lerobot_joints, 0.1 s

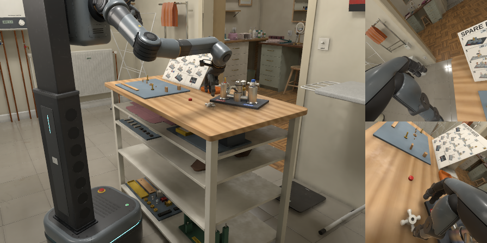R joints -18 56 16 97 90 -72 -62, 402 -504 926, -2 0 -100, 66 75 -1, 65, tips 16 6 124, 27 88 124, 6 87 124, -13 41 64. L joints 44 48 -19 105 38 -98 45, 644 268 1217, 0 0 -100, -98 -19 0, 96, tips 17 13 122, 29 -106 123, 6 -107 125, -18 -107 121. Torso joints 779. Base. Camera -808 -1313 1288, 73 60 -34, 63 -78 -1
{"right_j1.pos": -17.8, "right_j2.pos": 56.1, "right_j3.pos": 15.8, "right_j4.pos": 96.7, "right_j5.pos": 90.2, "right_j6.pos": -71.7, "right_j7.pos": -62.5, "right_grip.pos": 68, "right_thumb_x.pos": 16.4, "right_thumb_y.pos": 5.8, "right_thumb_z.pos": 123.7, "right_index_x.pos": 27.3, "right_index_y.pos": 87.5, "right_index_z.pos": 124.4, "right_middle_x.pos": 5.6, "right_middle_y.pos": 87.1, "right_middle_z.pos": 124.2, "right_ring_x.pos": -13.2, "right_ring_y.pos": 40.6, "right_ring_z.pos": 64.3, "left_j1.pos": 44.3, "left_j2.pos": 47.6, "left_j3.pos": -19.3, "left_j4.pos": 105.3, "left_j5.pos": 38.5, "left_j6.pos": -97.6, "left_j7.pos": 44.6, "left_grip.pos": 100, "left_thumb_x.pos": 16.9, "left_thumb_y.pos": 12.6, "left_thumb_z.pos": 122.0, "left_index_x.pos": 29.1, "left_index_y.pos": -106.0, "left_index_z.pos": 123.5, "left_middle_x.pos": 5.6, "left_middle_y.pos": -106.9, "left_middle_z.pos": 124.6, "left_ring_x.pos": -18.0, "left_ring_y.pos": -107.0, "left_ring_z.pos": 121.0, "t1.pos": 778.9, "forward.pos": 0.0, "left.pos": 0.0, "turn_left.pos": 0.0}

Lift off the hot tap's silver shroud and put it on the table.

{"right_j1.pos": -18.3, "right_j2.pos": 58.3, "right_j3.pos": 19.1, "right_j4.pos": 99.3, "right_j5.pos": 92.1, "right_j6.pos": -74.5, "right_j7.pos": -59.3, "right_grip.pos": 69, "right_thumb_x.pos": 16.5, "right_thumb_y.pos": 5.0, "right_thumb_z.pos": 123.6, "right_index_x.pos": 27.8, "right_index_y.pos": 87.4, "right_index_z.pos": 124.3, "right_middle_x.pos": 5.6, "right_middle_y.pos": 87.7, "right_middle_z.pos": 124.2, "right_ring_x.pos": -13.3, "right_ring_y.pos": 40.4, "right_ring_z.pos": 65.9, "left_j1.pos": 44.3, "left_j2.pos": 47.6, "left_j3.pos": -19.3, "left_j4.pos": 105.2, "left_j5.pos": 38.5, "left_j6.pos": -97.6, "left_j7.pos": 44.6, "left_grip.pos": 100, "left_thumb_x.pos": 16.8, "left_thumb_y.pos": 12.6, "left_thumb_z.pos": 122.0, "left_index_x.pos": 29.1, "left_index_y.pos": -106.0, "left_index_z.pos": 123.5, "left_middle_x.pos": 5.6, "left_middle_y.pos": -106.9, "left_middle_z.pos": 124.6, "left_ring_x.pos": -18.0, "left_ring_y.pos": -107.0, "left_ring_z.pos": 121.0, "t1.pos": 778.9, "forward.pos": 0.0, "left.pos": 0.0, "turn_left.pos": 0.0}
